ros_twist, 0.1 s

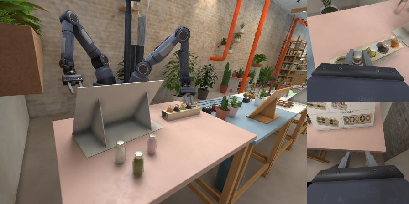R 425 -69 129, 32 69 -64, 91 -42 0, 46. L 79 568 88, 69 36 -63, 46 -89 0, 27. Base. Camera 1058 657 403, -89 -32 -33, -37 93 9

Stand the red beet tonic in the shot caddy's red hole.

right_twist: {linear: {x: 0.000, y: 0.000, z: 0.000}, angular: {x: 0.00, y: 0.00, z: 0.00}}
right_gripper: {position: 0.046}
left_twist: {linear: {x: -0.005, y: -0.004, z: -0.001}, angular: {x: 0.02, y: -0.02, z: -0.01}}
left_gripper: {position: 0.046}
cmd_vel: {linear: {x: 0.000, y: 0.000}, angular: {z: 0.00}}
